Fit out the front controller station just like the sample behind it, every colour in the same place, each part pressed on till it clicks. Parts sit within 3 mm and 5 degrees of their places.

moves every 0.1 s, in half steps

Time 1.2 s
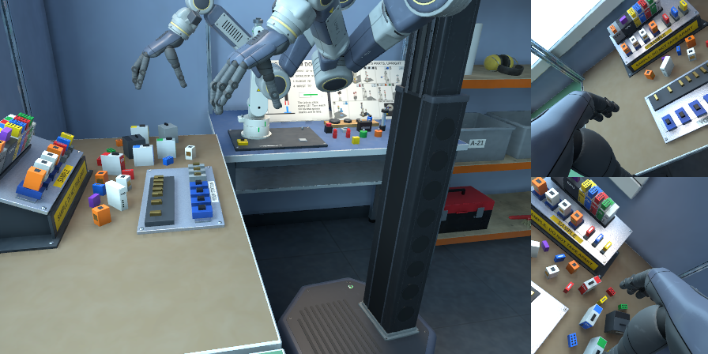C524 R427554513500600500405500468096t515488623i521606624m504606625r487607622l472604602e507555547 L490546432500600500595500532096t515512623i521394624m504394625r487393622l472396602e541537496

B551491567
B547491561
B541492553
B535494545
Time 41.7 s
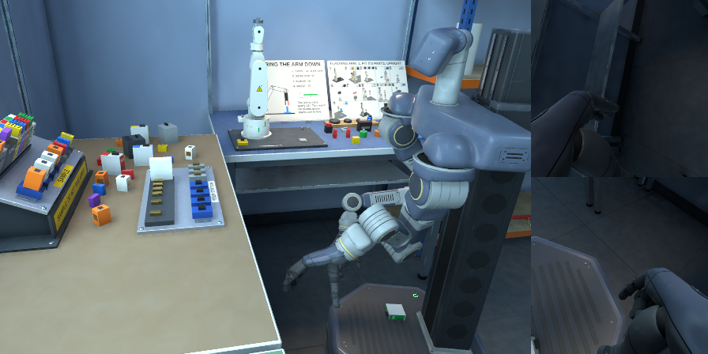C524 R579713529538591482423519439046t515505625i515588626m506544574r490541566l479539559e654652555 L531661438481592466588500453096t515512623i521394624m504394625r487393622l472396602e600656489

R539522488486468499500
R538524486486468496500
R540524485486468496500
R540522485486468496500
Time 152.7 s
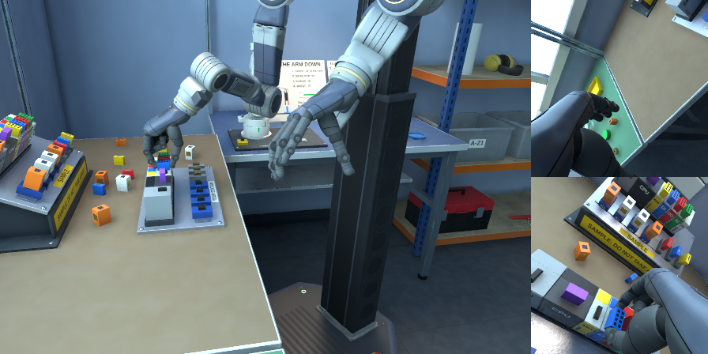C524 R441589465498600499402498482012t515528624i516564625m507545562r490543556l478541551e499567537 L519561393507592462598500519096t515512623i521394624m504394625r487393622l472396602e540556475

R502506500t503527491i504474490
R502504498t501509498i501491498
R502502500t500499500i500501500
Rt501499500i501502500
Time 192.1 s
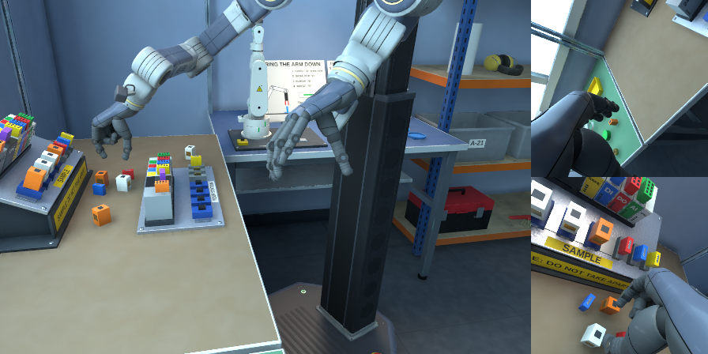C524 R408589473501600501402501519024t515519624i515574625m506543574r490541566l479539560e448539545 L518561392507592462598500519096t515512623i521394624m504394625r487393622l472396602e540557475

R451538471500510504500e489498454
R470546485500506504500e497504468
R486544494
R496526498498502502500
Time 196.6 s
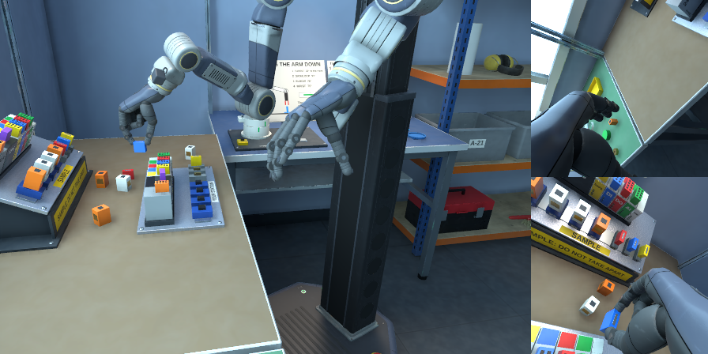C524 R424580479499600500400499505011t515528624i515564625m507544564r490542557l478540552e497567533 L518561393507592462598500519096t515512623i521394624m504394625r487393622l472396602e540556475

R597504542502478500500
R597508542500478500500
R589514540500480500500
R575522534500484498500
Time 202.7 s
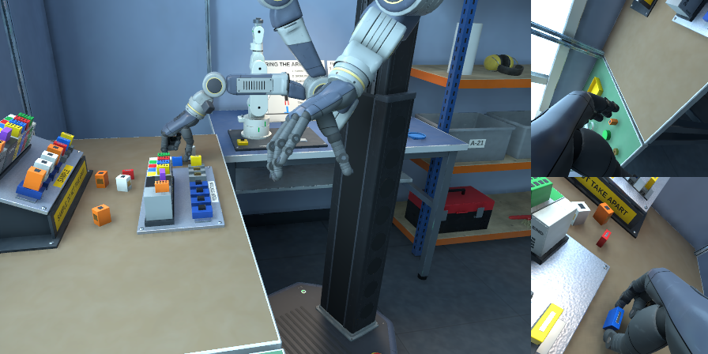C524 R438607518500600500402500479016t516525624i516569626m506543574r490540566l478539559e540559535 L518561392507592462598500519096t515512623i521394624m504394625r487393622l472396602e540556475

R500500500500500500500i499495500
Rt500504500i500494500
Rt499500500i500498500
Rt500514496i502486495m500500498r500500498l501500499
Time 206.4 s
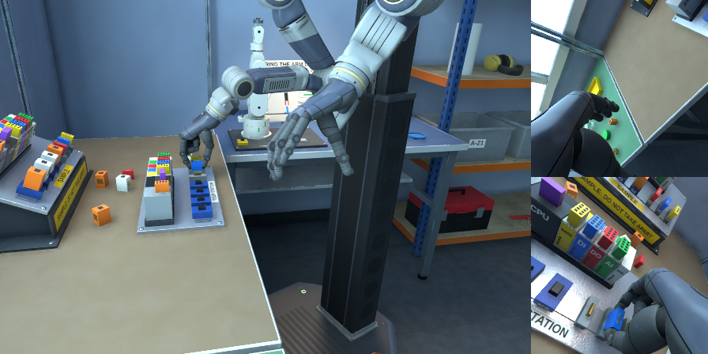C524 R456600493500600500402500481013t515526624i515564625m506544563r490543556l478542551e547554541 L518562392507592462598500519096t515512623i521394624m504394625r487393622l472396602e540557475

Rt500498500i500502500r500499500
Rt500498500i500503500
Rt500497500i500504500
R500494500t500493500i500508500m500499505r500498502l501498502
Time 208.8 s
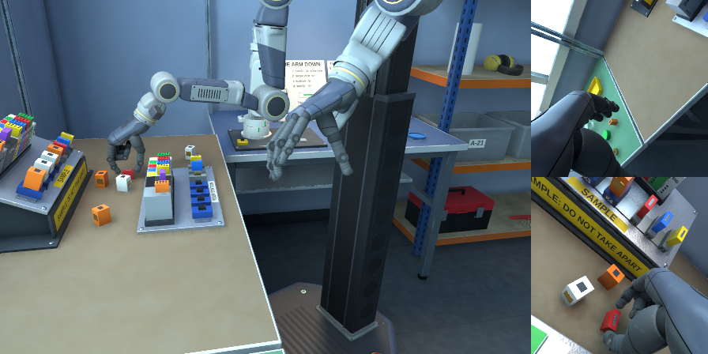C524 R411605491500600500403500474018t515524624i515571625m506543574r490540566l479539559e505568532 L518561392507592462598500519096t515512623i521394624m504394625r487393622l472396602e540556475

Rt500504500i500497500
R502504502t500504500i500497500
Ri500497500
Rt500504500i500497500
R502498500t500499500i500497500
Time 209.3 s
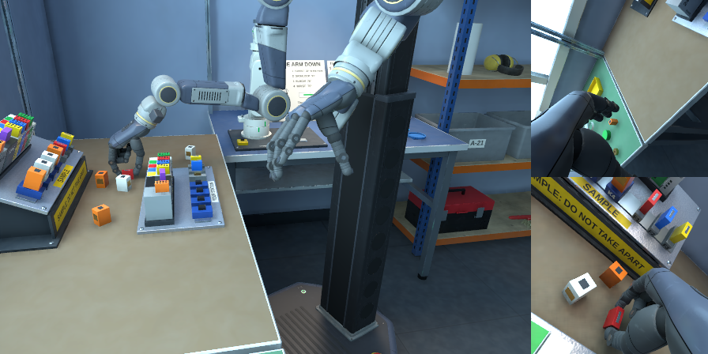C524 R411607492500600500403500475013t515528624i515569625m506543574r490540566l479539559e505568532 L518561392507592462598500519096t515512623i521394624m504394625r487393622l472396602e540556475

Rt501511497i501489498m500501499r500500499l500500499
Rt502525491i503477492m500500497r500500497l501500498
R502494500t504536485i505468486m500500497l501500497
R504468500t504534485m500500497r500500497
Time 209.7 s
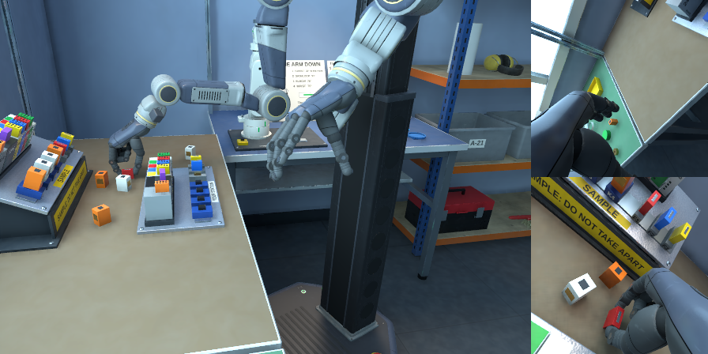C524 R411605492500600500403500475010t515530624i516566625m506543571r490540563l479539557e505568532 L518561392507592462598500519096t515512623i521394624m504394625r487393622l472396602e540556475

R510438498t504534485i506467485m500500497r500500497l501500497
R526416495500502500500m500500497r500500497
R546412493m500500497r500500497l500501498
R572428490500502500500m500500497r500500497l500500498
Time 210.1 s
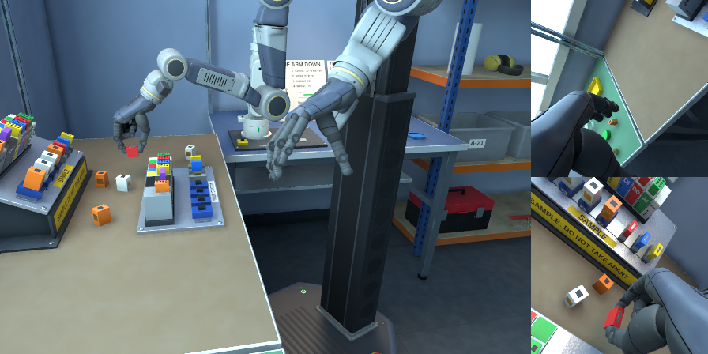C524 R418588490499600500403499476010t515530624i515566625m507543567r490540560l479540554e505568532 L518561392507592462598500519096t515512623i521394624m504394625r487393622l472396602e540556475

R592450488
R604474486500504500500m500500497r500501497l500501498
R608492486
R608506484500504498500
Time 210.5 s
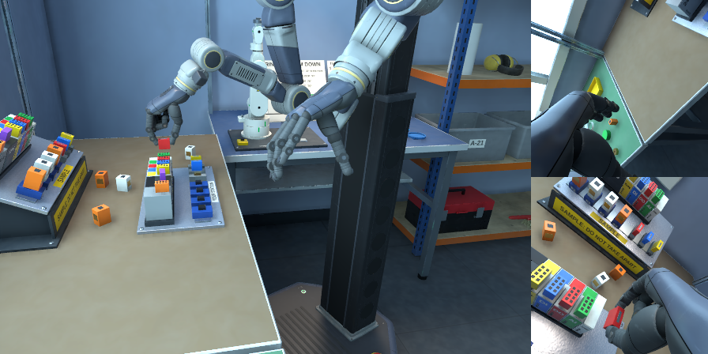C524 R440583487499600500402499478010t515530624i515566625m507543564r490541557l479540552e520566536 L518561392507592462598500519096t515512623i521394624m504394625r487393622l472396602e540556475

R602516484m500501499r500501499l500501499
R584528488502502500500e575472528
R562538493
R536546495m500501499r499501499l500501500
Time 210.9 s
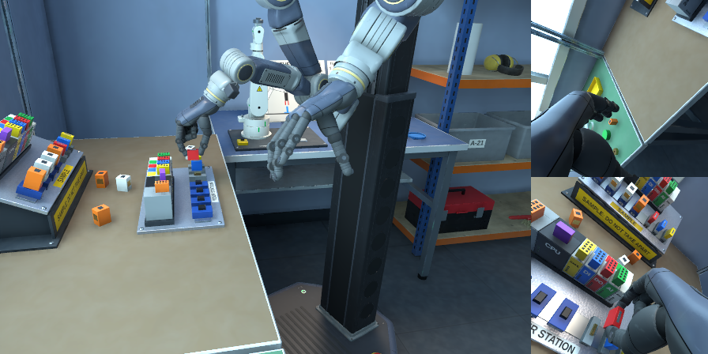C524 R457590485499600501402499480010t515530624i515566625m507544563r490542556l478541551e536560543 L518561392507592462598500519096t515512623i521394624m504394625r487393622l472396602e540557475

R516548498
R506530500
hold
R502500502
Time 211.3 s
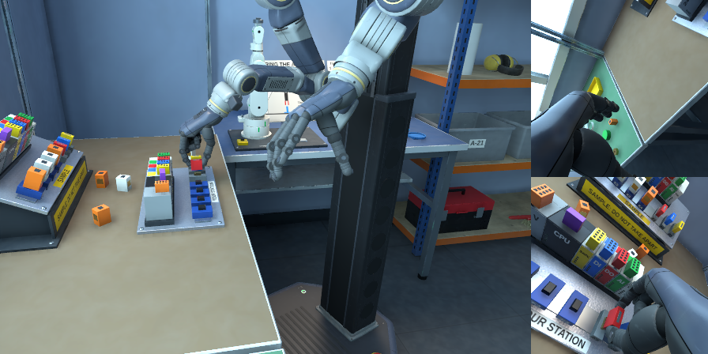C524 R458595485499600501402500480011t515530624i515566625m507545562r490542556l478542551e539558544 L518561392507592462598500519096t515512623i521394624m504394625r487393622l472396602e540557475

hold
hold
R502504500
R502512502498502500500
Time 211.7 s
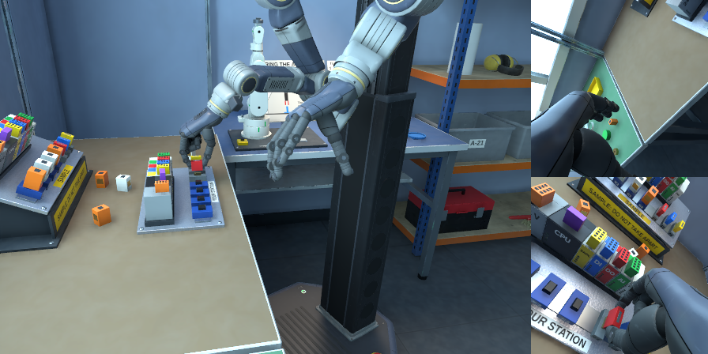C524 R458596485500600500402500480011t515530624i515566625m507545562r490542556l478542551e540558544 L518561392507592462598500519096t515512623i521394624m504394625r487393622l472396602e540557475

R502516502
R502516502500500500500
R502520502
R502528500
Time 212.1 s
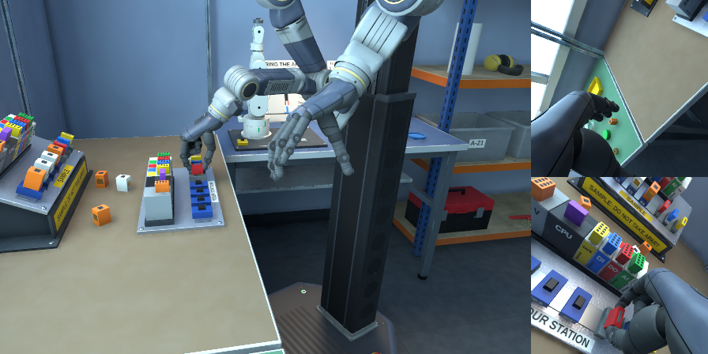C524 R458599485499600500402499480011t515530624i515566625m507545562r490542556l478542551e541558544 L519561392507592462598500519096t515512623i521394624m504394625r487393622l472396602e540557475

R502534502
R500534502
R502532502
hold
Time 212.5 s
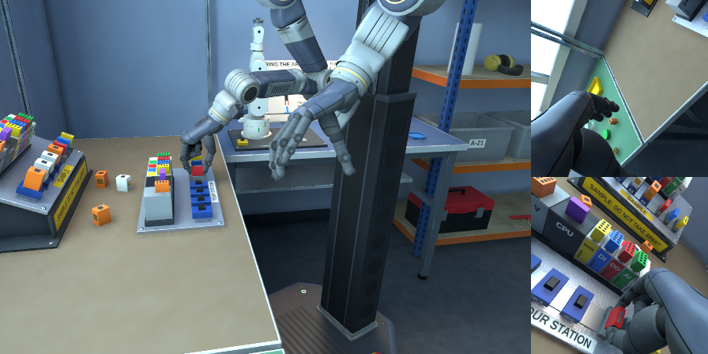C524 R458600485498600499402498480011t515529624i515565624m507545562r490542556l478542551e541557544 L519561393507592462598500519096t515512623i521394624m504394625r487393622l472396602e540556475

hold
R502516502
R502506500t503527490i504476491r500501500
R500504500t501509498i502491498r500501500
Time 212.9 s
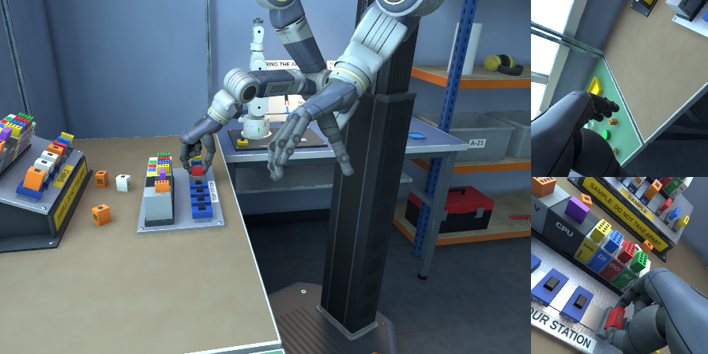C524 R458600485499600500402499480011t515529624i515565624m507545562r490543556l478542551e541558544 L518562392507592462598500519096t515512623i521394624m504394625r487393622l472396602e540557475

R502502500t500499500i500501500r500499500
Rt500498500i500502500r500499500
Rt500498500i500503500
Rt500497500i500503500
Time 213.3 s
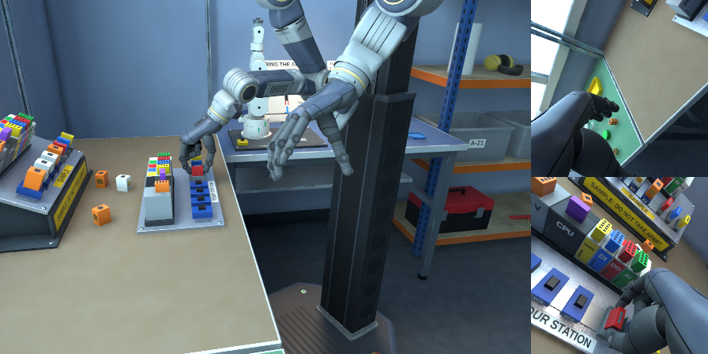C524 R458600485500600500402500480016t514526624i515568624m507545562r490542556l478542551e540558544 L518561392507592462598500519096t515512623i521394624m504394625r487393622l472396602e540557475

R500494502t500493500i500507501m500499505r500500503l501498502
R500468502m500498507r500499504l500499503
R500440498i500502500m500499508r500499507l500499504
R488426484500494500500t501499500m500500506l500499503
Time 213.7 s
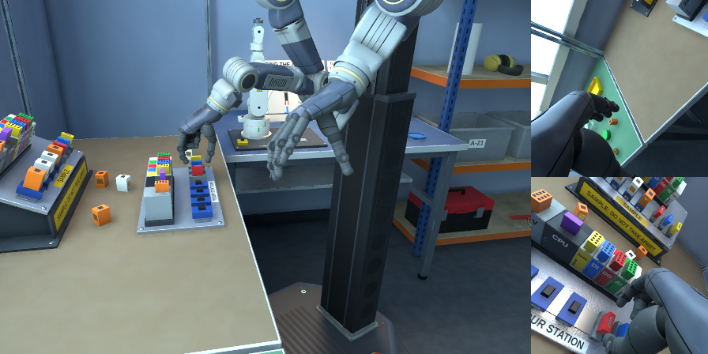C524 R457592484500600500402500480024t514520624i515574625m507543570r490541562l478541555e539559544 L518561392507592462598500519096t515512623i521394624m504394625r487393622l472396602e540557475

R471426467500488500500i500499500m500500505r500499504l501498504
R453446445500480500500r500500502l501499504
R439470429500472500500i500501501r500500502l501499503
R432486423500470498500
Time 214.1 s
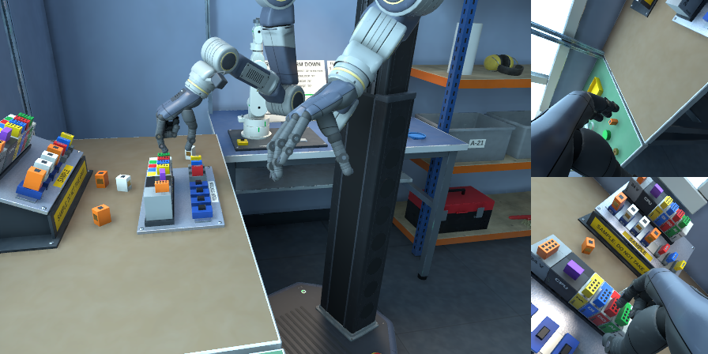C524 R448582473499600500406499466024t515520624i515574625m507543574r490540565l479539559e516567537 L518561392507592462598500519096t515512623i521394624m504394625r487393622l472396602e540557475

R432494423500470498500l500500501
R434498423500468500500
R434500423498468502500
R434504421498470502500
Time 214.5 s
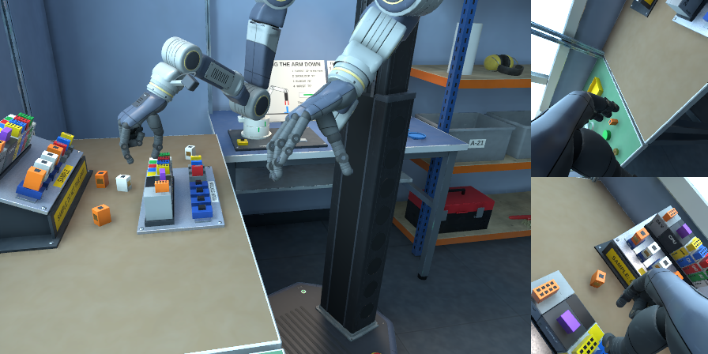C524 R431581454500600501419500442024t515520624i515574626m507543574r490540566l478539560e490566529 L518561392507592462598500519096t515512623i521394624m504394625r487393622l472396602e540557475

R434512423498470500500
R441520431498472500500
R449528439498476500500
R459538451496482500500e458478485
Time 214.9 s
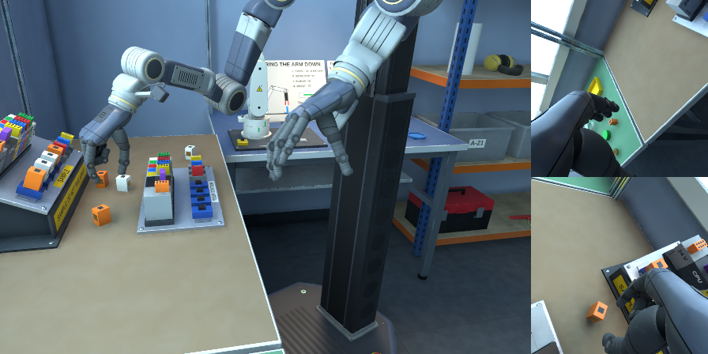C524 R419586440500600502430502428024t515520624i515574626m507543574r490540566l478539560e474560522 L518561392507592462598500519096t515512623i521394624m504394625r487393622l472396602e540557475

R471546465496486502500
R484552480498492502500
R494548490
R500530496498498500500
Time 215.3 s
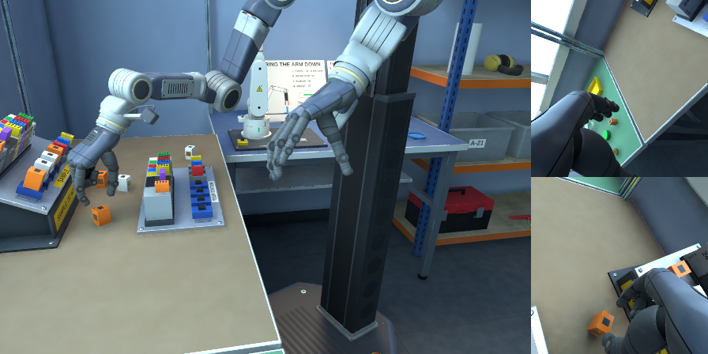C524 R414597434500600501436501423024t515520624i515574626m507543574r490540566l478539560e470558520 L518561392507592462598500519096t515512623i521394624m504394625r487393622l472396602e540556475

hold
hold
hold
R504516502500502502500
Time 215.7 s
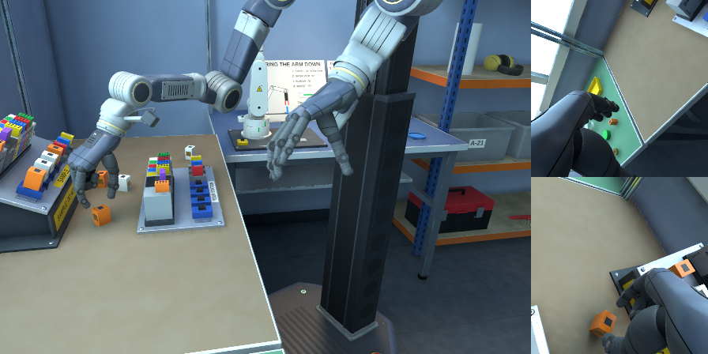C524 R414597434500600500436500423024t515520624i515574626m507543574r490540566l478539560e471559520 L518561392507592462598500519096t515512623i521394624m504394625r487393622l472396602e540556475

R504534502t500503501i500494500
R504538502t500504501
R502530502t500504500i500493499
R502518500t500506500i500493500
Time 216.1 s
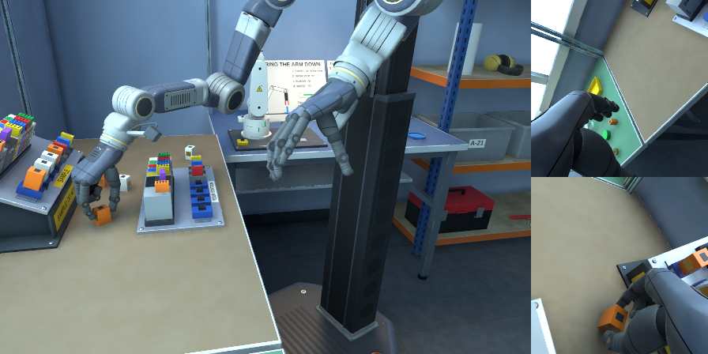C524 R414605435500600500436500424018t515523625i515569626m507543574r490540566l478539560e472560521 L518561392507592462598500519096t515512623i521394624m504394625r487393622l472396602e540556475

Rt500506500i500494500
Ri500495500
Rt500507498i501492498
Rt502521493i504479492m500500498r500500498l501501498
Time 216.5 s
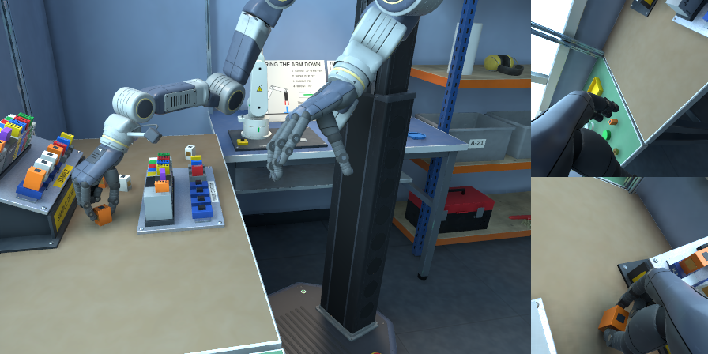C524 R414605435499600500436500424013t515526625i515565626m507543574r490540566l479539560e473560521 L518561392507592462598500519096t515512623i521394624m504394625r487393622l472396602e540556475

R502494502t503533486i506468485m500500497r500500497
R502468502t504536485i506466483m500500497l501500497
R504440504498502500500t504536485i506465483m500500497r500500497l500500498
R514418512498506500500m500500497r500500497l500500498
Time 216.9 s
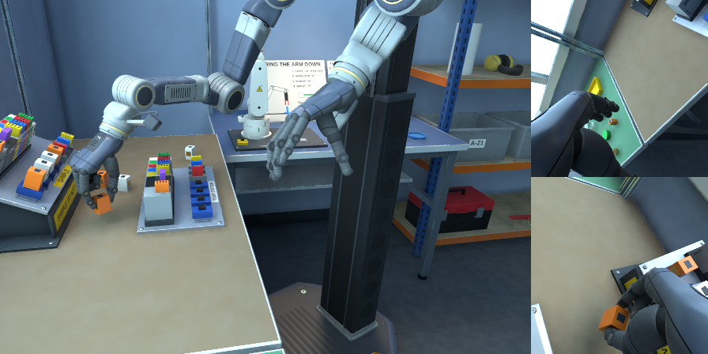C524 R415597435499600500435499424011t515527624i516564625m507544570r490540562l479540556e472559521 L518561392507592462598500519096t515512623i521394624m504394625r487393622l472396602e540556475

R526408521500510500500m500500497l500500498
R545414533502518500500m500500497r500500497l501501498
R559430545502524498500
R571452555500528498500m500500497r500501497l500501498
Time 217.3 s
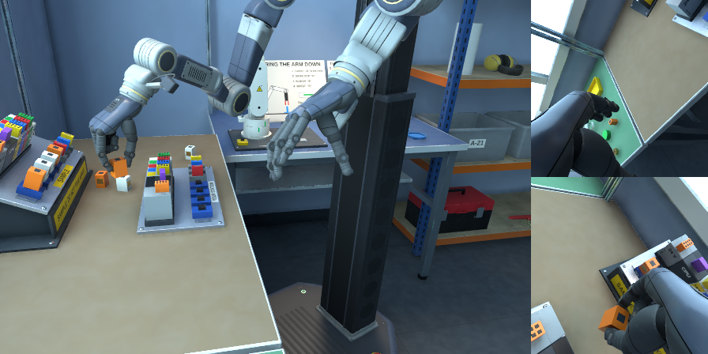C524 R425579443499600499424499435011t515527624i515564625m507544567r490540559l479541554e477562523 L518561392507592462598500519096t515512623i521394624m504394625r487393622l472396602e540556475

R577470562500532500500
R583486564502534500500
R585498564502534498500m500501498r500501498l500501498
R583506564502534498500
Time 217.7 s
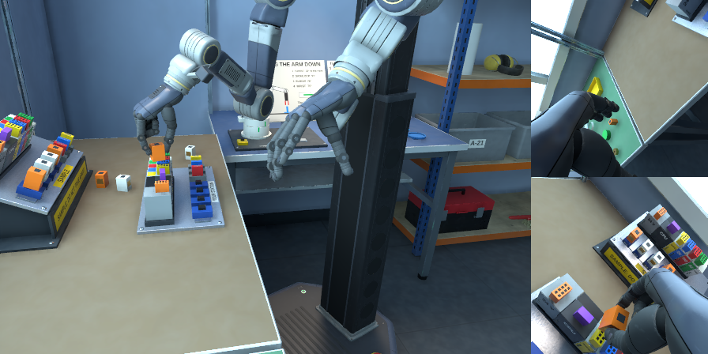C524 R443577458499600499410499456011t515527624i515564625m507544564r490542557l478541552e493567529 L518561392507592462598500519096t515512623i521394624m504394625r487393622l472396602e540556475

R581514562502532500500
R573524556502528500500r499501499
R561534549500524500500
R547546535500518500500
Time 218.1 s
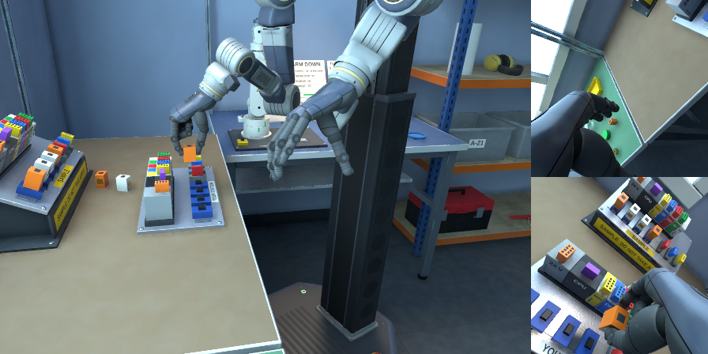C524 R457583469499600499403499476012t515527624i515564625m507545563r490542556l478542551e513567538 L518561392507592462598500519096t515512623i521394624m504394625r487393622l472396602e540556475

R533552525502514498500
R518554514e550488517
R508548506e538490509
R504528502
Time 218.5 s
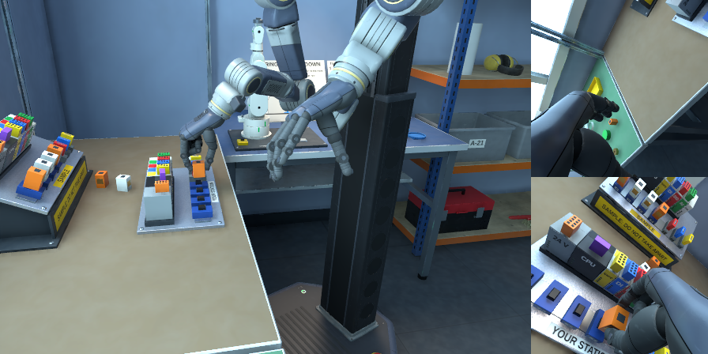C524 R461594472500600500402500480012t515527624i515564625m507545563r489542556l478542551e525564542 L518562392507592462598500519096t515512623i521394624m504394625r487393622l472396602e540556475

hold
R502500502
hold
R502500500500502502500
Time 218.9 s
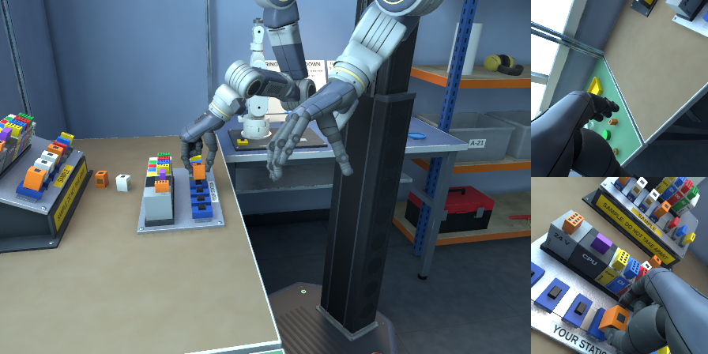C524 R461594472500600500402500480012t515527624i515564625m507545563r489542556l478542551e526564543 L518561392507592462598500519096t515512623i521394624m504394625r487393622l472396602e540557475

R500504500
R498510500500502502500
R498514502
R500516502
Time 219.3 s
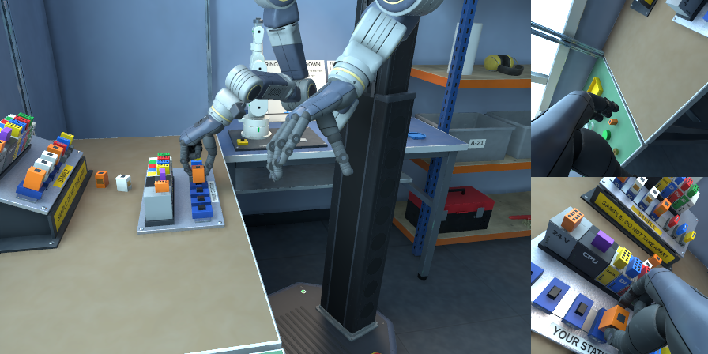C524 R460597472499600500402499481012t515527624i515564625m507545563r489542556l478542551e526564543 L518561392507592462598500519096t515512623i521394624m504394625r487393622l472396602e540557475

R502520502
R502528502
R500534502
R500534502
